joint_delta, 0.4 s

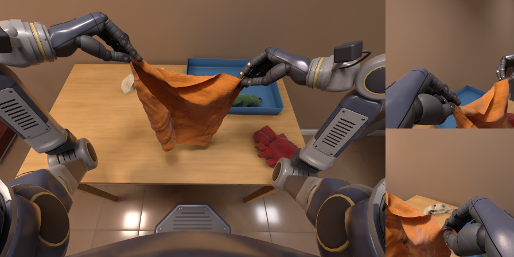R joints 26 35 -3 123 69 -107 27, 410 -126 1214, -3 72 -69, 95 24 20, 0, tips 16 48 121, 22 55 126, 4 54 124, -13 50 122, -28 52 109. L joints 31 48 -6 119 79 -103 19, 413 128 1280, 8 -66 -75, -79 41 -45, 0, tips 15 -48 123, 25 -51 126, 3 -46 124, -12 -46 122, -28 -49 110. Torso joints 678. Base. Head 0 60. Camera 100 0 1522, 50 0 -87, 0 -100 0

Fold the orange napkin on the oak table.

R580607431470594518466500t503517491i498486494m500494497r500501500l500501500 L567506448487530492529500t503477487i494517492m502506496r500500500l500500500 B500500500
